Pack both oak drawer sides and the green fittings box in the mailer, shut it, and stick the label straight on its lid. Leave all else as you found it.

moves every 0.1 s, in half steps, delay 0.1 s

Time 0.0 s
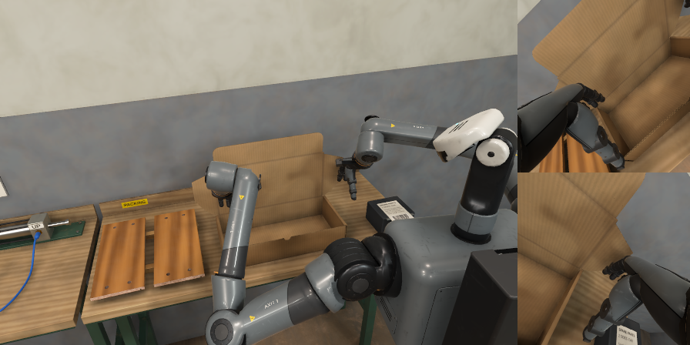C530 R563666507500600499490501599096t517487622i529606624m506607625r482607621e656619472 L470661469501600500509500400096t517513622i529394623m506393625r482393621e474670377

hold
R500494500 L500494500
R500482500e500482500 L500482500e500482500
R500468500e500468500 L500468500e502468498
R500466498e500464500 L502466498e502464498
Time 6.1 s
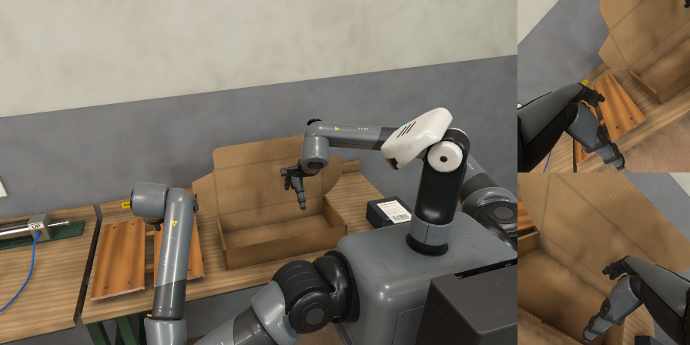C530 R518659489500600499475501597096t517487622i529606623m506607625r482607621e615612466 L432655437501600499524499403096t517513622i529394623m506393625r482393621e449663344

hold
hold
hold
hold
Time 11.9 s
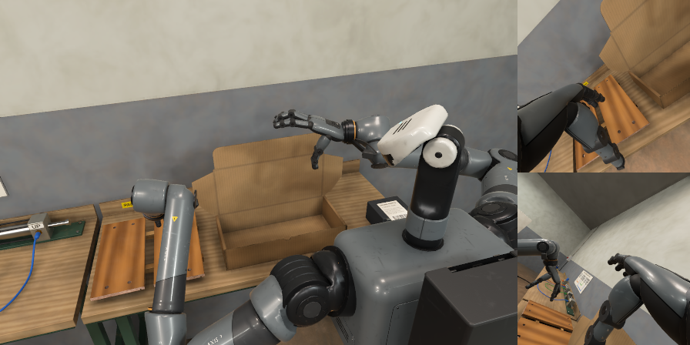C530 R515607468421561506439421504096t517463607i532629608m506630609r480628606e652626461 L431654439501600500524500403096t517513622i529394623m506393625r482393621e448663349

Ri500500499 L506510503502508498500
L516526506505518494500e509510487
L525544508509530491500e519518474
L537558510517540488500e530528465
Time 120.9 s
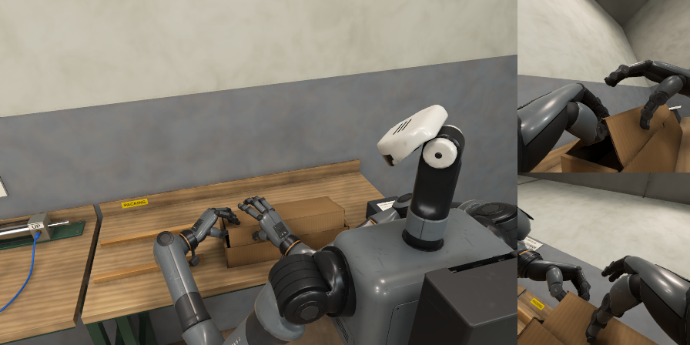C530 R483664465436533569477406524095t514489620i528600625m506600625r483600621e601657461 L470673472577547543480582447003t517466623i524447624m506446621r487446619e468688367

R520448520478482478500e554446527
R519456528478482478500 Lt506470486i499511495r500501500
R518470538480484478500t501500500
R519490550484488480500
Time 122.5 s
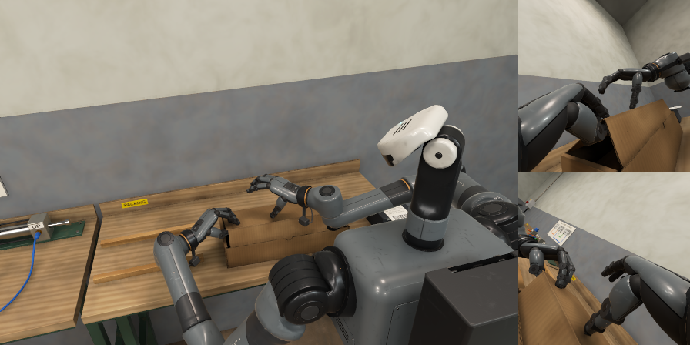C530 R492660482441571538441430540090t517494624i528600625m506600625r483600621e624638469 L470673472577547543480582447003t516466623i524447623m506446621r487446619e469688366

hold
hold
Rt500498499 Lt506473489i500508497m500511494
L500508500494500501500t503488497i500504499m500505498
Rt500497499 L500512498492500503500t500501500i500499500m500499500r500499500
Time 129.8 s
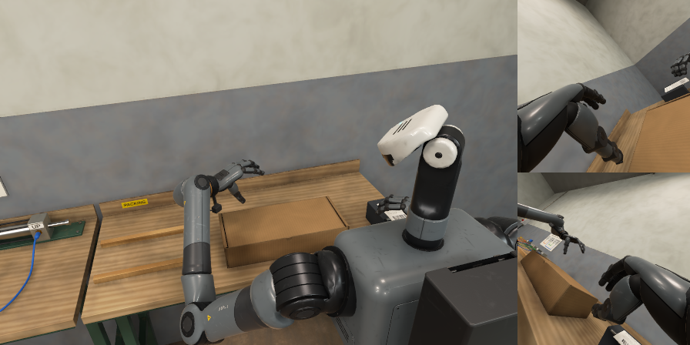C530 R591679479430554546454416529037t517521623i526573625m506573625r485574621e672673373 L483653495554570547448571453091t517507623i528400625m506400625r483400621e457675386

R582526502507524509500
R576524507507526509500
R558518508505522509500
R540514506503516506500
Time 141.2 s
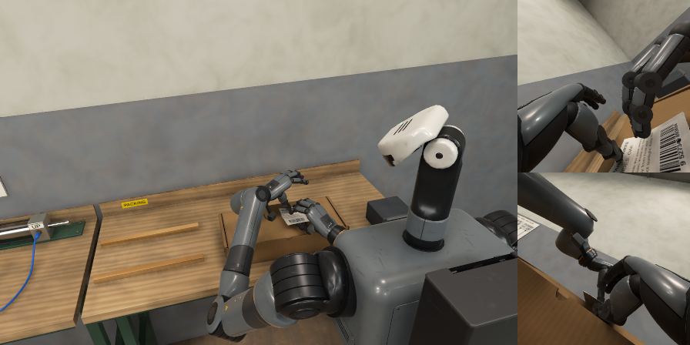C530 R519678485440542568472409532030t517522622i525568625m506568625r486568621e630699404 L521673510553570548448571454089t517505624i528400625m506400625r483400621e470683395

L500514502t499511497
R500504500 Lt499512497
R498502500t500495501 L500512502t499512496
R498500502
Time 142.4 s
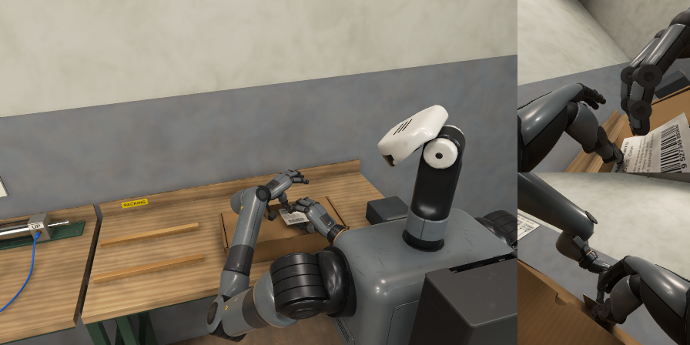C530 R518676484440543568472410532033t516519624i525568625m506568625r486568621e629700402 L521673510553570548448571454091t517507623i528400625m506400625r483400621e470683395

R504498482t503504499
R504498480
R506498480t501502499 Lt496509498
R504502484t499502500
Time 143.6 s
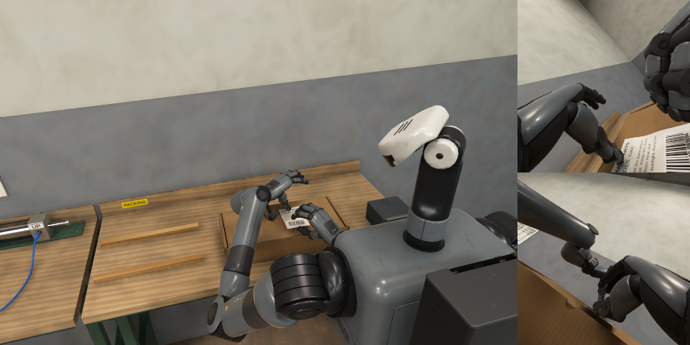C530 R520676475440543568472410532027t517525623i525568625m506568625r486568621e631700396 L521673510553570548448571453091t517507623i528400625m506400625r483400621e470683395

hold
Lt496505498
hold
R497504506
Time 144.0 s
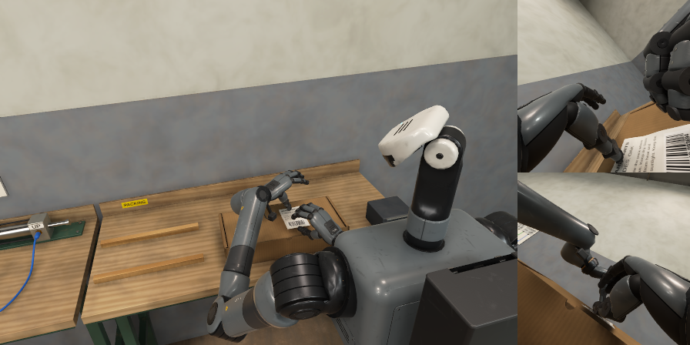C530 R520676475440543568472410532027t517525623i525568625m506568625r486568621e631700396 L521673510553570548448571453090t517506624i528400625m506400625r483400621e470683395

hold
hold
hold
hold
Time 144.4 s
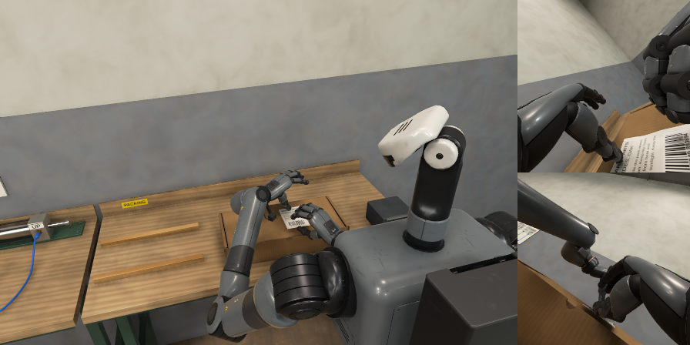C530 R520676475440543568472410532027t517525623i525568625m506568625r486568621e631700396 L521673510553570548448571453090t517506624i528400625m506400625r483400621e470683395

R514496503
R530490505 L498514502t496506498
R552482507e527494472 L500512498
R566476508 L501512494
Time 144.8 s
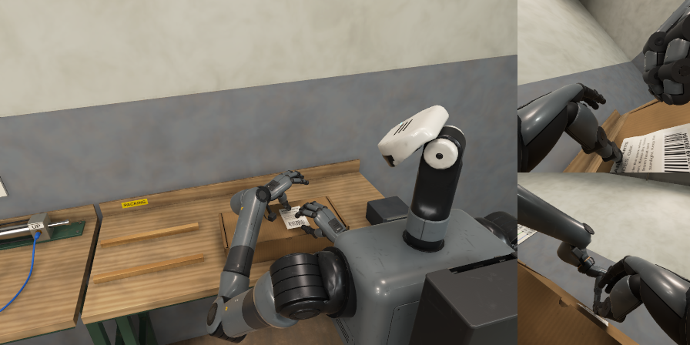C530 R524674476440543568472410532027t517525623i525568625m506568625r486568621e633699395 L521673510553570548448571453089t516505624i528400625m506400625r483400621e470683395

R558480506 L501512488t498507498
R540486504 L502512484t500508498
R518492504 L501510486t502509498
L501510490t504510498
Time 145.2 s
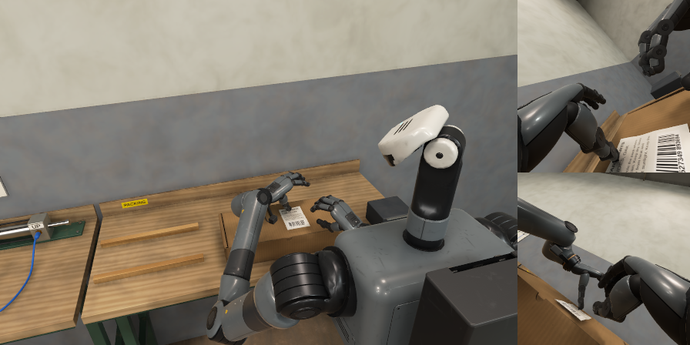C530 R536670477440543568472410532027t517525623i525568625m506568625r486568621e640697389 L522673507553570548448572454086t512503624i528400625m506400625r483400621e470684392

L501510494t505511498
R500500500 Lt506511497
Lt507512497
Lt507512497
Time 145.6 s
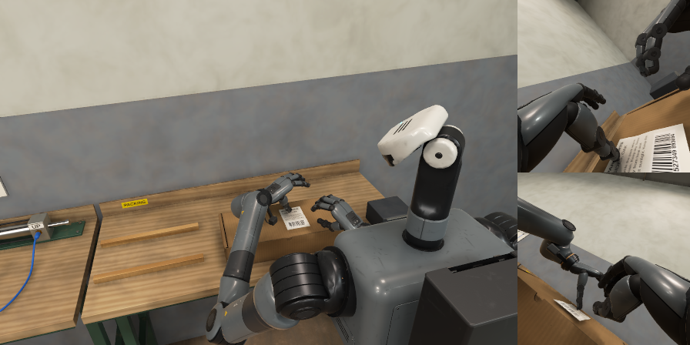C530 R536670477440543568472410532027t517525623i525568625m506568625r486568621e641697389 L522673506553570549447572454087t513503624i528400625m506400625r483400621e470685391

Lt507512497
Lt507512497
hold
R500500500
Lt505510498
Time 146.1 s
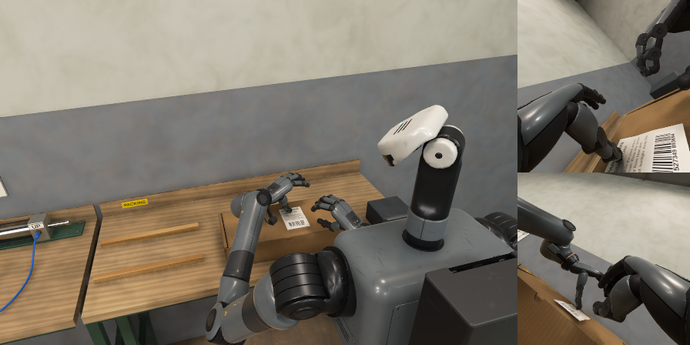C530 R536670477440543568472410532027t517525623i525568625m506568625r486568621e641697389 L522673506553570549447572454088t517505623i528400625m506400625r483400621e470684391

hold
hold
hold
R514496505498498498500 L503512494
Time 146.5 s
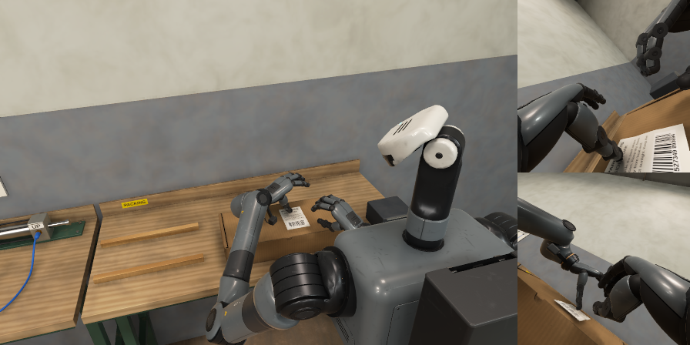C530 R536670477440543568472410532027t517525623i525568625m506568625r486568621e641697389 L522673506553570549447572454088t518504624i528400625m506400625r483400621e470684391

R533490513496496496500 L505512488
R556482523495494493500 L506512478
R575476531491492491500 L509512473t503510497
R585474536489492491500 L509512471t503511497
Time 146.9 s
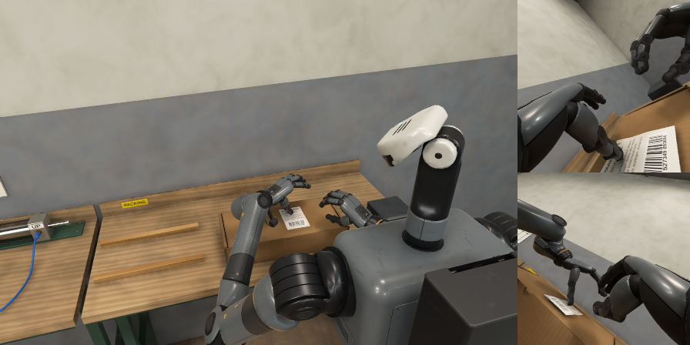C530 R543668479439546565468411534027t517525623i525568625m506568625r486568621e650693395 L522673504553570549447572454088t518504624i528400625m506400625r483400621e469685389

R587474537489492491500 L509512469
R589470537491490489500 L507512467
R587470537491490489500 L507512469t503513497
R585472536489492491500 L507510469
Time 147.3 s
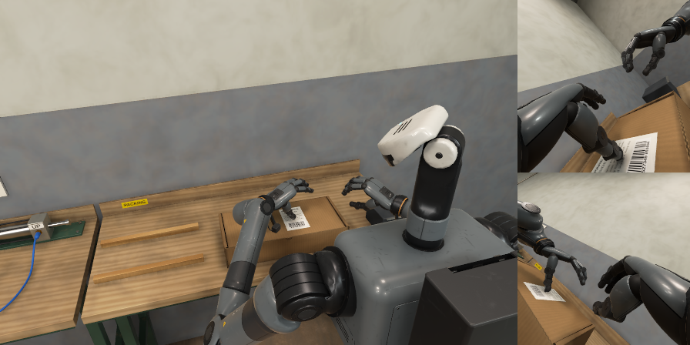C530 R564662488439557555458418538027t517525623i525568625m506568625r486568621e674674404 L524673497553570549448572454088t518504624i528400625m506400625r483400621e469687384

R579476534491494491500 L507512469
R560480526493494491500 L505510470
R538486518 L505504470
R517494510498498498500 L500488476t502512497
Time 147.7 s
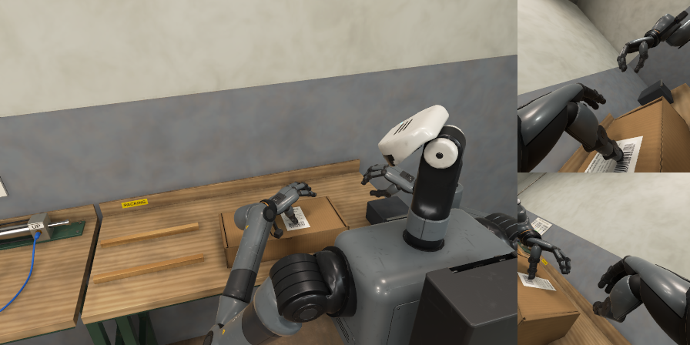C530 R579657493439563548451423540027t517525623i525568625m506568625r486568621e685655403 L525673492553570549448572454089t518505624i528400625m506400625r483400621e469688378

L492470483t501510497
L473456487500498500500t498501500
L455454486t497493502
L433462482498496500500t498491503
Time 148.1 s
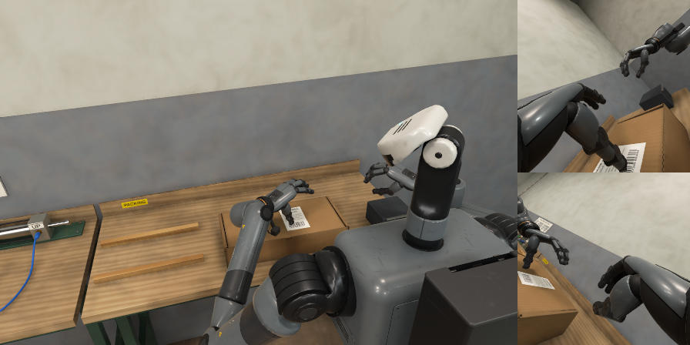C530 R581657495440564547450423541027t517525623i525568625m506568625r486568621e686652403 L521666487552570549448572453096t519515621i528400625m506400625r483400621e467686375

L414474480498492500500
R500500500 L404478477498492502500
L404480477498492502500
L404480477498492502500
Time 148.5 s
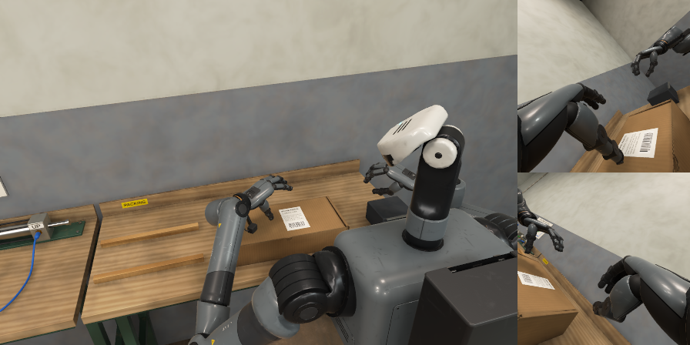C530 R581656495440564547450423541027t517525623i525568625m506568625r486568621e686653403 L502660482549571550450570450091t517507624i528400625m506400625r483400621e461683370

L402480478496492502500
L404480479496494502500
L404480477498494502500
L404480477498492502500
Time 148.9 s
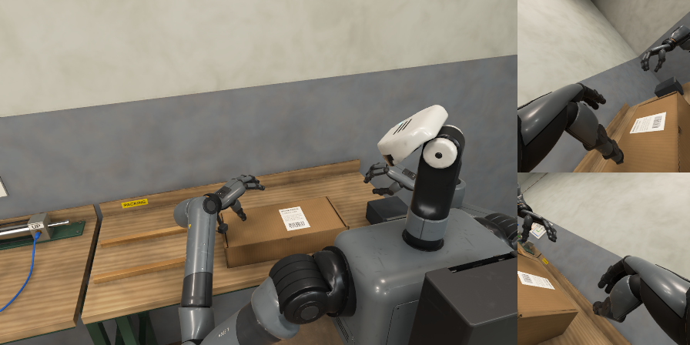C530 R581656495440564547450423541027t517525623i525568625m506568625r486568621e686653403 L481656477546573551452569445090t517507624i528400625m506400625r483400621e458680365

L412482479498492502500
L433486485498494502500
L457490490
L478496496500498500500
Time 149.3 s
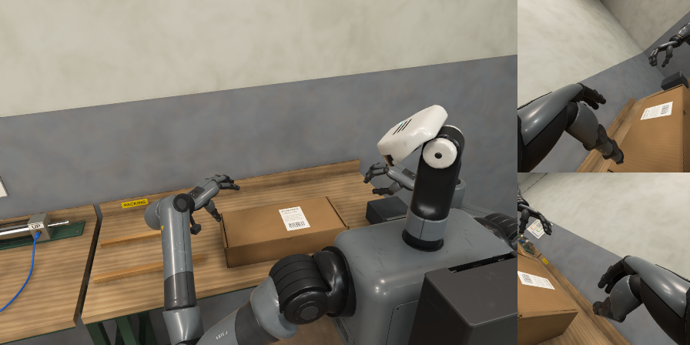C530 R581656495440564547450423541027t517525623i525568625m506568625r486568621e686653403 L465653474543574553454568442090t517507624i528400625m506400625r483400621e455677363

L494500499
hold
hold
L500500500
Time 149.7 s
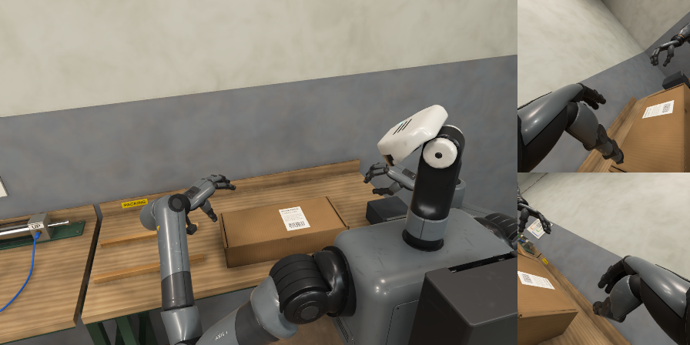C530 R581656495440564547450423541027t517525623i525568625m506568625r486568621e686653403 L462652473542574553455568442090t517507624i528400625m506400625r483400621e455676363

hold
hold
hold
hold
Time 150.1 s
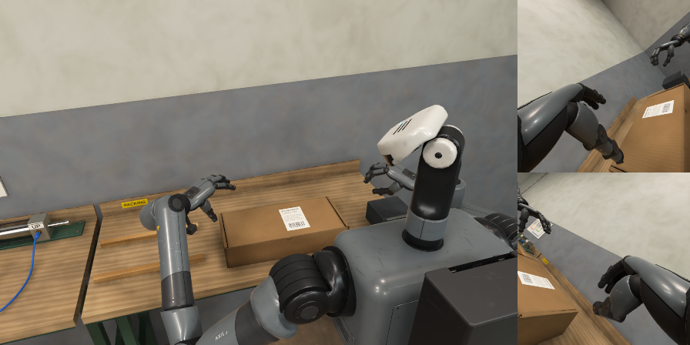C530 R581657495440564547450423541027t517525623i525568625m506568625r486568621e686653403 L462652473542574553455568442090t517507624i528400625m506400625r483400621e455676363

hold
hold
hold
hold
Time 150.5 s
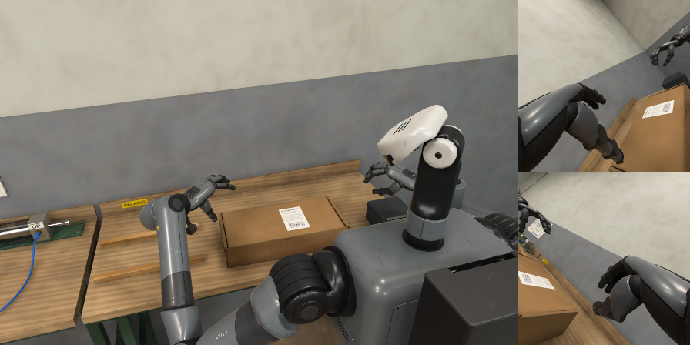C530 R581657495440564547450423541027t517525623i525568625m506568625r486568621e686653403 L462652473542574553455568442090t517507624i528400625m506400625r483400621e455676363

done
